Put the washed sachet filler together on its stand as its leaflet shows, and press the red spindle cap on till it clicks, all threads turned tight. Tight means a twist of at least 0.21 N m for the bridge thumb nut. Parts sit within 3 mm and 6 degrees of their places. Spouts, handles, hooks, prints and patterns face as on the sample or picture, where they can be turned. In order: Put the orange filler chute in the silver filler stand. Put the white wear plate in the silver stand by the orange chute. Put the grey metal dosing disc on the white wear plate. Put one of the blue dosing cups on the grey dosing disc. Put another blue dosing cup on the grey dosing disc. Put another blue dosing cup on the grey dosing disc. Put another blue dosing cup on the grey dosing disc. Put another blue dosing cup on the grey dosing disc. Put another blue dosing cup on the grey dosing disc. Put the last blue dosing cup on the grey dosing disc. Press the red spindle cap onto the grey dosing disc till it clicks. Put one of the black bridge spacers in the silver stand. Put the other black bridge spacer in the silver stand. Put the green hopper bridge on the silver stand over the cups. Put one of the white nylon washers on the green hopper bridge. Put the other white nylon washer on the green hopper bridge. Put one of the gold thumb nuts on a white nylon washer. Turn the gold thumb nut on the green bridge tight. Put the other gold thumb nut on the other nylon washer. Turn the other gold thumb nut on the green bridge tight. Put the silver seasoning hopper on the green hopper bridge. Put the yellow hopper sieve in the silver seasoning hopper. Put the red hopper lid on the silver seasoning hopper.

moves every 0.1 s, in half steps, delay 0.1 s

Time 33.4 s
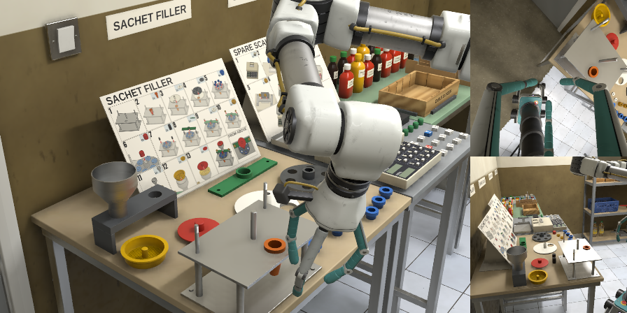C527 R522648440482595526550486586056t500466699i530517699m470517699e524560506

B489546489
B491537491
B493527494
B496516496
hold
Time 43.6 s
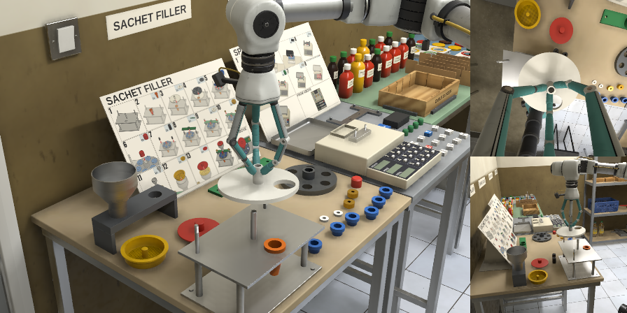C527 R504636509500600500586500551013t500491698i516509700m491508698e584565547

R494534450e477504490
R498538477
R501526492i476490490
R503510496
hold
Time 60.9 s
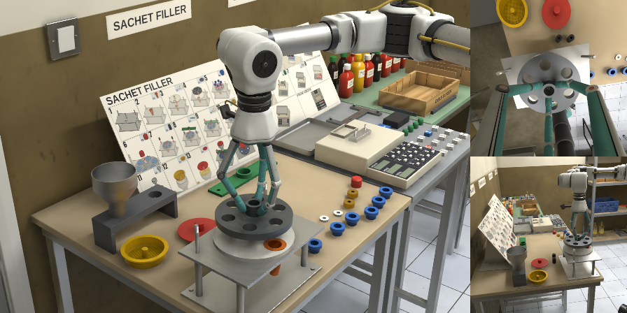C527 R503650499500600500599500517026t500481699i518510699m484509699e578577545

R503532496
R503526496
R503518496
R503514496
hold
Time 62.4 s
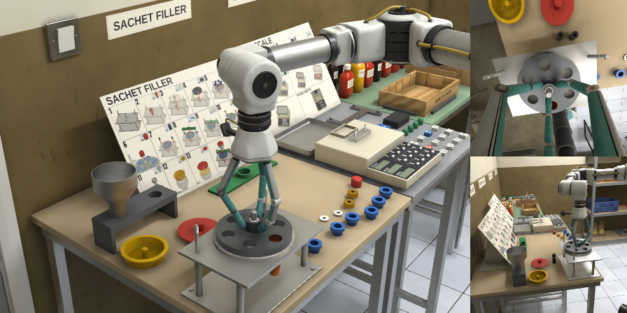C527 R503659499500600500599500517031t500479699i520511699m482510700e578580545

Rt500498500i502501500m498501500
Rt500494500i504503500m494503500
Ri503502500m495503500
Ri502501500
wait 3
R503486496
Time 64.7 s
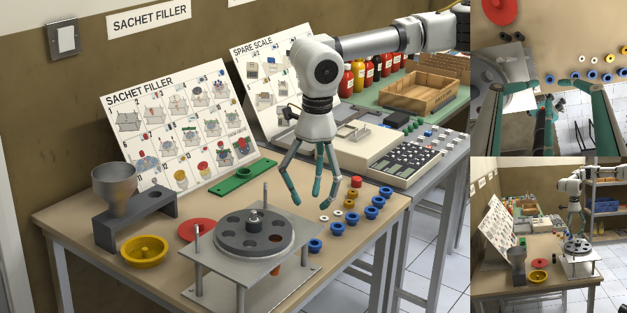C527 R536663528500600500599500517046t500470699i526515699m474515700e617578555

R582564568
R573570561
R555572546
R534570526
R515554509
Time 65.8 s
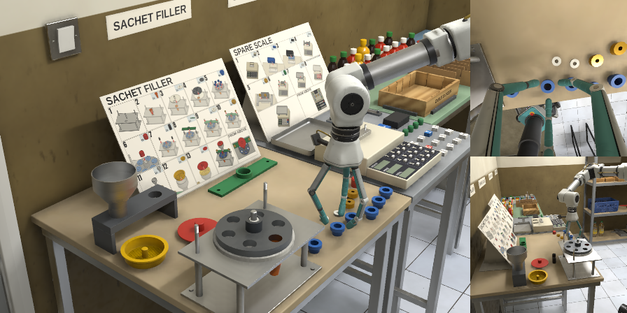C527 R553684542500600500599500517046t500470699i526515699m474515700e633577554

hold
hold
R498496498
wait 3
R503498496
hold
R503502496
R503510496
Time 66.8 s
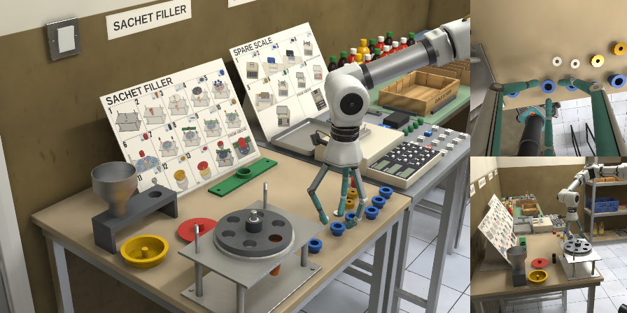C527 R552684542500600500599500517046t500470699i526515699m474515700e633577554

R503518494t500504500i496498500m505497500
R503522494
R503520494t500504500i496498500m505497500
Rt500504500i496497500m505497500
Rt500504500i496497500m505497500
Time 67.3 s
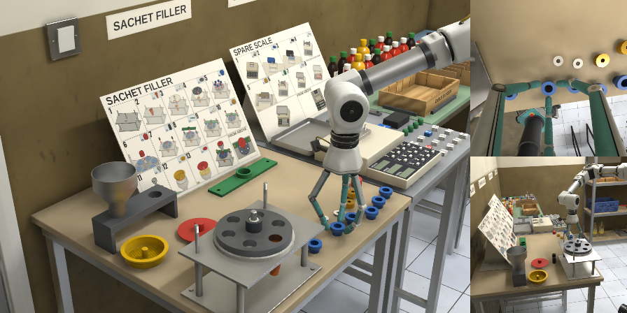C527 R552688541500600500599500517036t500475699i521512699m480512700e632578554

Rt500504500i496498500m505497500
Rt500500501i496498500m505497500
Rt500504499i493496498m507496498
Rt500511496i487492495m513492494
Rt500517494i481489492m519490491
R500494498t500515495m518490492
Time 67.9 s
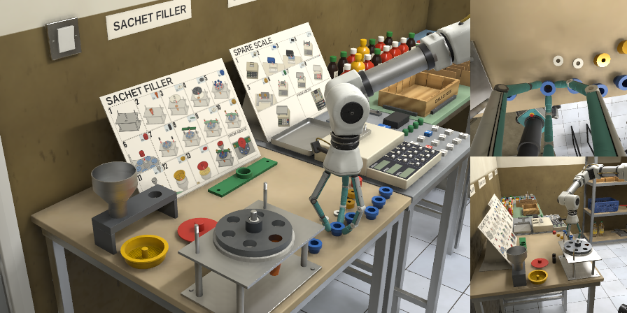C527 R553689541500600500599500517027t500478699i518510699m484509700e632578554

R500474498m517489493
R500448498
R499418494
R492400488
R468402470
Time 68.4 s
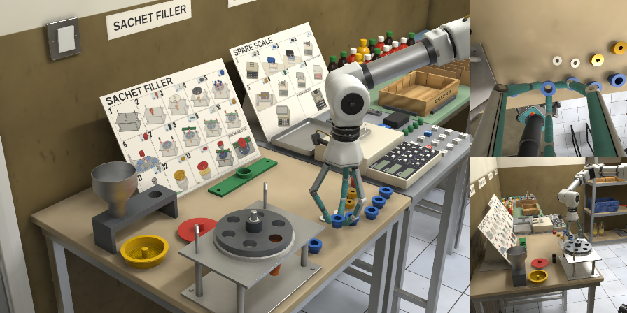C527 R552682542500600500599500517026t500479699i517510699m485509699e634577554

R445414454
R423428439
R412434431e412510508
R409436426i483488493m516488493e400506504
R409438424e397500499
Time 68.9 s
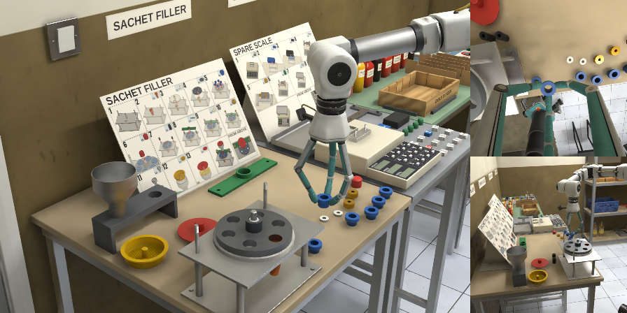C527 R541665533500600500599500517026t500479699i517510699m485509699e625577555

R409440424e392500492
R409440424e394496488
R407440424e390490482
R407444424e391490476
R405450423
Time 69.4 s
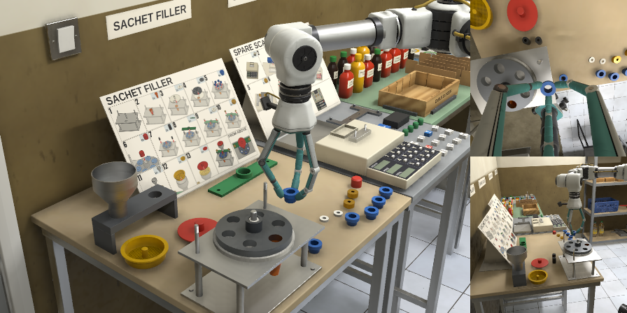C527 R521652517500600500599500517026t500479699i517510699m485509699e601577553

R406458421
R404468419
R404482421
R418512432
R436538447i484487493
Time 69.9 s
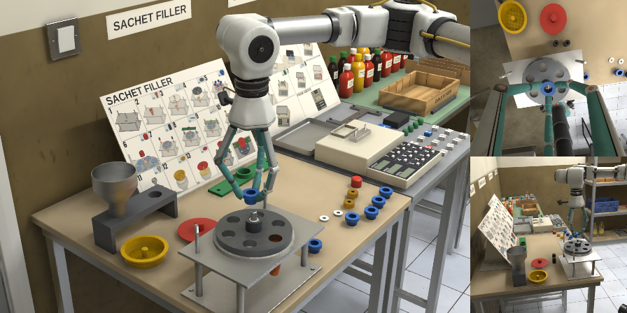C527 R500644501500600500599500517026t500479699i517510699m485509699e576575544

R463558467
R483558483
R497542493
hold
R502504498500500502500
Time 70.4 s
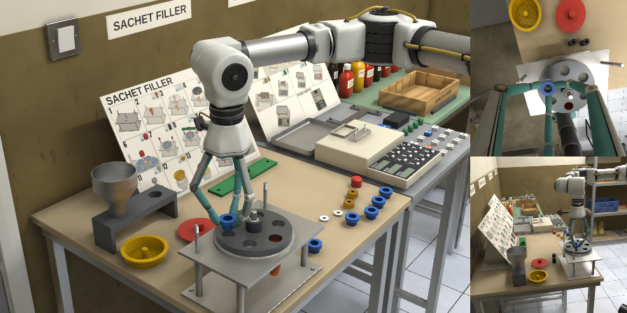C527 R491654494501600500599499517026t500478699i518509699m485509699e567579539

hold
hold
Ri483488493m515488494
hold
hold
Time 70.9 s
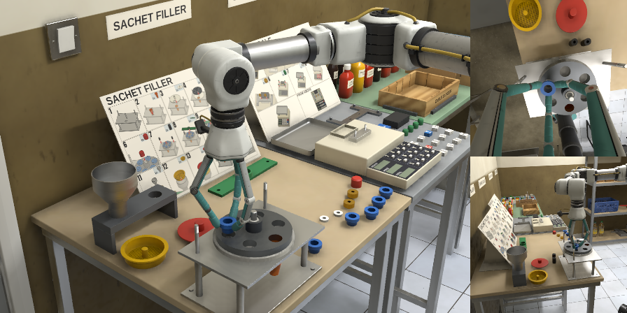C527 R491655494500600500599500517026t500478699i518509699m485509699e567580539

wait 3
R503502496502500500500
R505506497
R505512495
R503514496502500500500
R503516496
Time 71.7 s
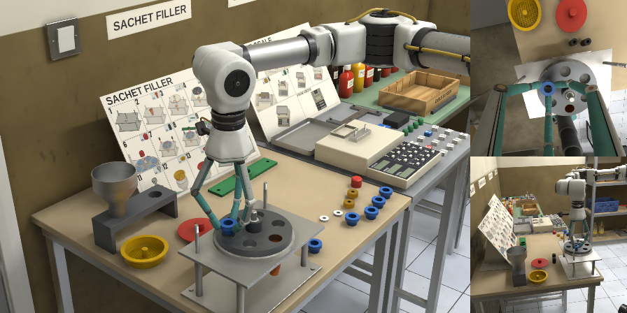C527 R491656494500600501599500517026t500478699i517509699m485508699e567580539

R503516496
hold
hold
R500500498
hold
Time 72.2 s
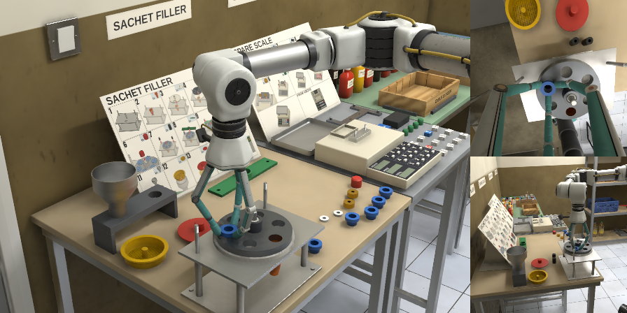C527 R491659494500600501599500517026t500478699i517509699m485508699e567581539

hold
Ri484487493m515488494
Rt500507498i492493497m508494497
Rt500501500i499500500m500500501
R503496496t500499500i501501500m499501500
Rt500499500i501501500m498501500
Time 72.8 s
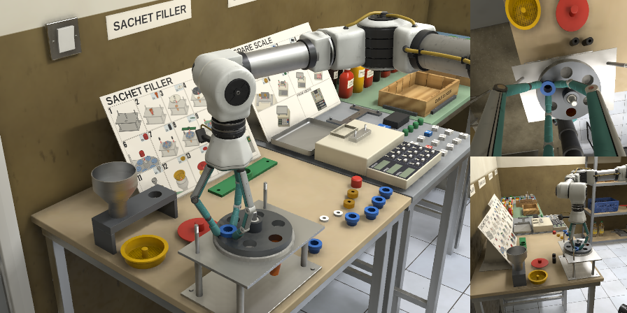C527 R491660494500600501599500517028t500477699i518509699m485508699e567581538

Rt500498500i501501500
Rt500498500i502501500m498501500
Rt500497500i503501500m497501500
Rt500498500i503502500m495503500
Rm495503500
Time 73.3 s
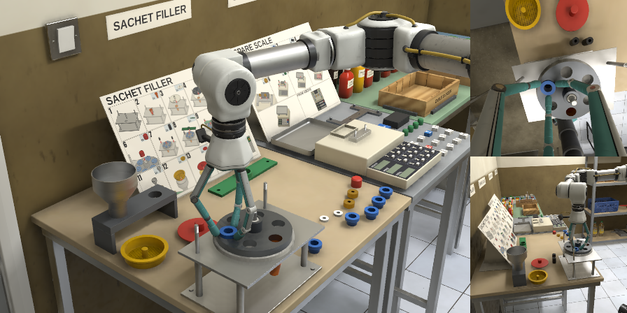C527 R491659494500600501599500517035t500474699i521511699m481510699e567581538

Ri501502500
Ri501501500
hold
R502484498
R502458498
R510436504500502500500t500497500i502501500m498502500
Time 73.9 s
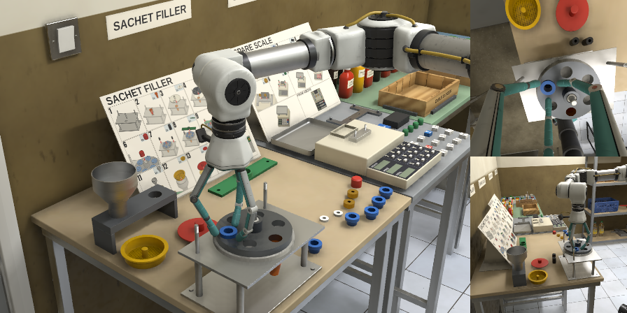C527 R491659494500600501599500517041t500473699i524513699m476513699e567581539

R519424509500504500500
R539438523500508500500i502501500e538470525
R562468539500514500500e565482537
R584498555500518500500
R601520565498522500500
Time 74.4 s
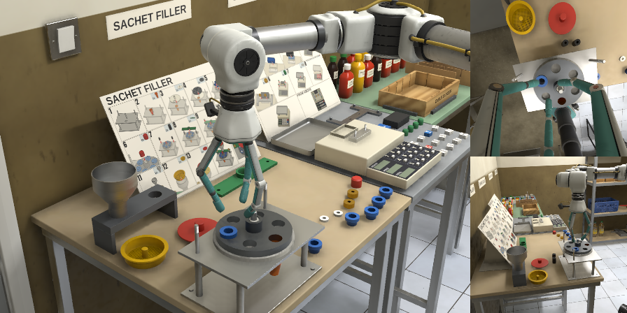C527 R496647498499600501599500513047t500470699i526515700m474515699e573576542

R610532571498524498500
R612538571498524498500
R612540571500524498500
R612540571500524500500
R605550566500522500500
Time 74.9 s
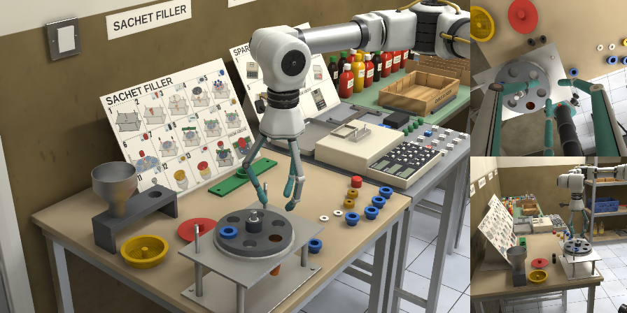C527 R518654513500600500600500496047t500470699i526515700m474515699e598578552

R592564558500520500500
R570586542500514498500
R542608525
R520612512500504498500
R508600501500502500500
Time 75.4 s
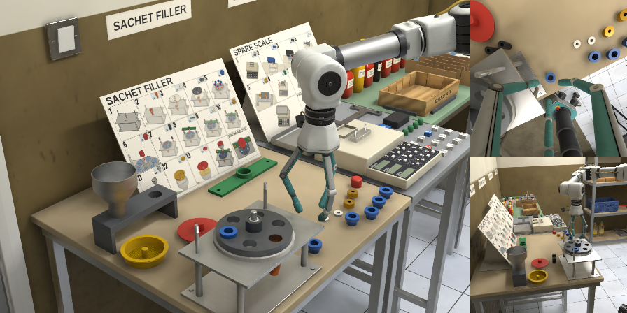C527 R536670525500600500599500483047t500470699i526515700m474515699e617579555

R504572499
R503538496
hold
hold
hold
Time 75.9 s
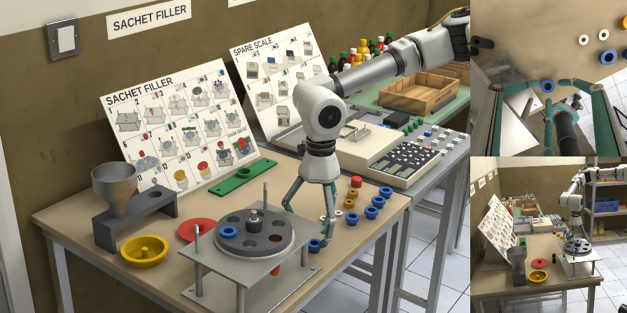C527 R537684525500600500598500482047t500470699i526515700m474515699e615582554

R503506496
R501514496t500502500i497499500m502499500
R501522496t500504500i496498500m504498500
R501522496i496498500m504498500
Rt500504500i496497500m504498500
R503506496t500504500i496497500m504497500
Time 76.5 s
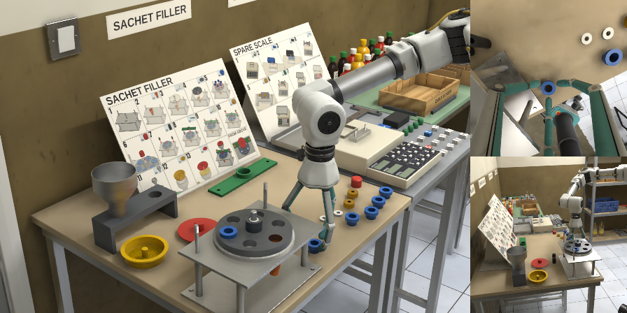C527 R537688525500600500598500482039t500473699i522513699m478513699e614583554

Rt500504500i496497500m504497500
Rt500504500i496498500m504498500
Rt500504500i495498500m504498500
Rt500502500i495498499m504497499
Rt500507498i489493496m511493496
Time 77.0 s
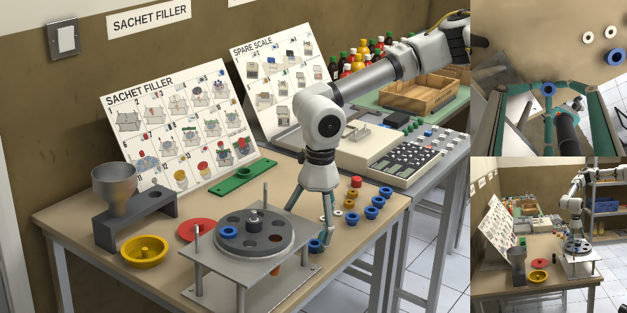C527 R537689525500600500598500482029t500478699i518510700m482511700e614583554

Rt500513495i482489492m518489492
R500484498t500514495i482488493m519490493
R500458498i483489493
R500424498m517490494
R503392496
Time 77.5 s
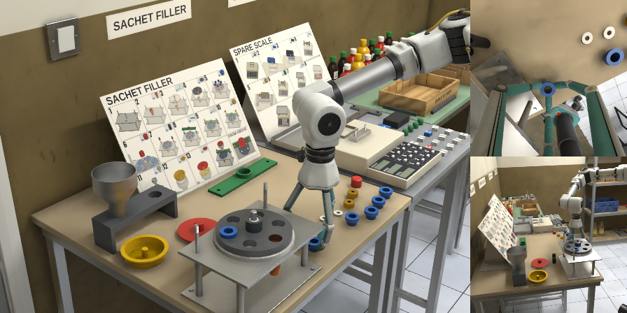C527 R537687525500600500598500482026t500479698i516510699m484510699e614583554

R497374491i483488493
R487366480
R468376462e473480502
R447396439e434486495
R430416421e404490490
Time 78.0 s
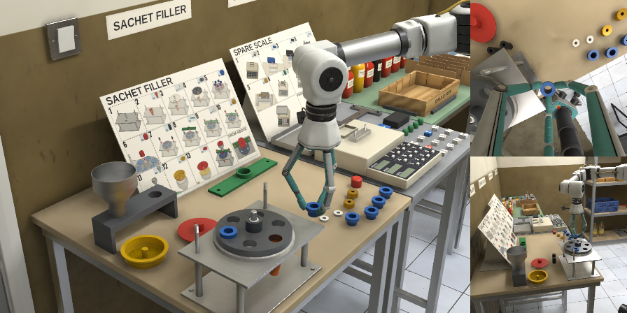C527 R535662522500600500598500482026t500479698i516509699m484510699e616578555

R420432410e387490483
R415442405
R413450400
R413458400
R413468400
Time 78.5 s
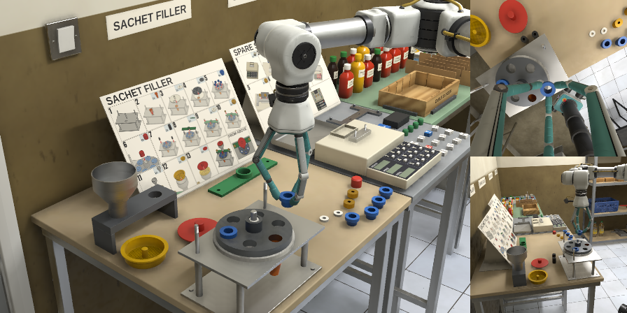C527 R518648505500600500598500482026t500479698i516509699m484510699e593576551

R422488410
R436518424
R456546448
R477562470i484487493m516489494
R492556487
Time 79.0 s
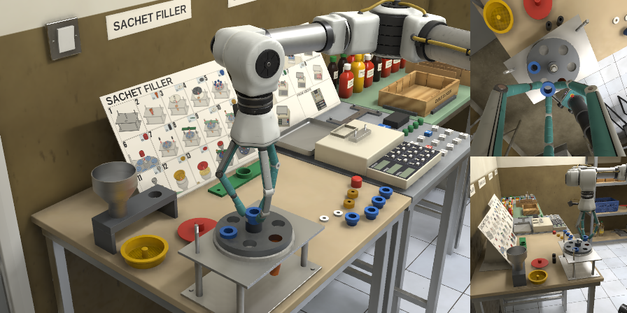C527 R502648487501600500598499482026t500479698i516509699m484510699e571577541

R501534496
hold
hold
hold
hold
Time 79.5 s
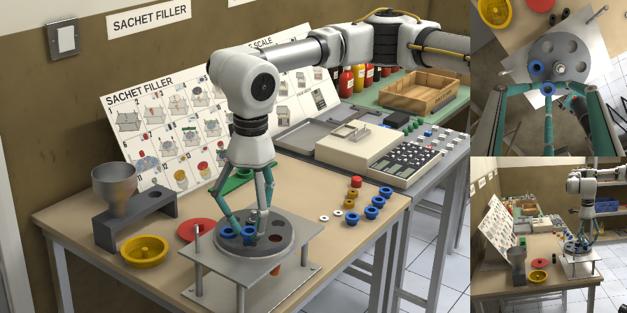C527 R501655486500600500598500482026t500479699i516509699m484509699e570580540

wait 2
R503500496
R503506496
R503512496
R503516496
R503516496
R503516496
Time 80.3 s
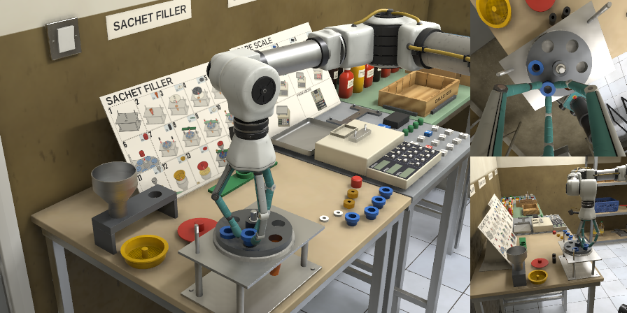C527 R501657486500600500598500482026t500479699i516509699m484509699e570581540

R503512496
hold
R500500498502500502500
hold
Rm515488494
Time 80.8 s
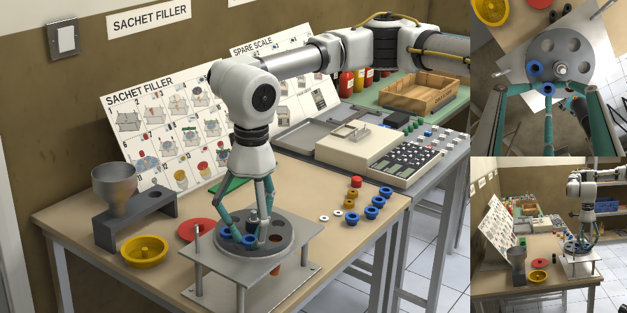C527 R501660486500600500598500482026t500478699i516509699m484509699e570582540

R502498498500500500500
hold
Rt500511497i488490495m512492496
Rt500504499i496497499m504497499
R503496496t500499500i501500500m500501500
Rt500499500i501501500m499501500
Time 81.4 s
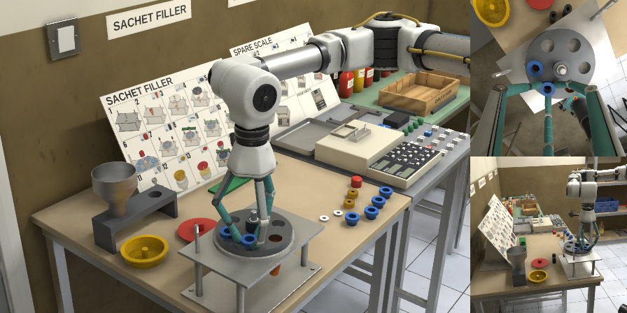C527 R501660486499600500598501482027t500478699i516509699m483509699e570582540

Rt500499500i502501500m499501500
Rt500498500i502501500m498501500
Rt500497500i503501500m497501500
Ri503502500m496502500
R500498498t500499500i504503500m497502500
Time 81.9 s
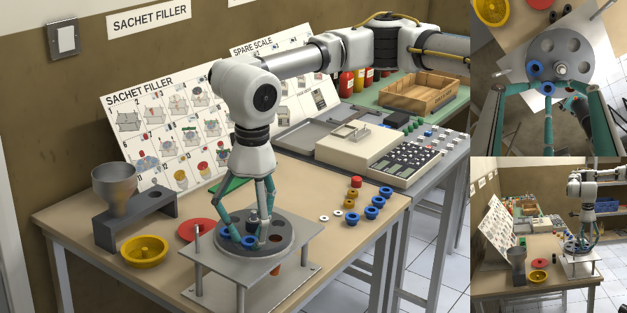C527 R501660486500600500598501482034t500474699i520511699m480511699e570582540

Rm498502500
hold
hold
R502492498
R504472499e504486503
R506448501t500497500i502501500m497502500e507476505
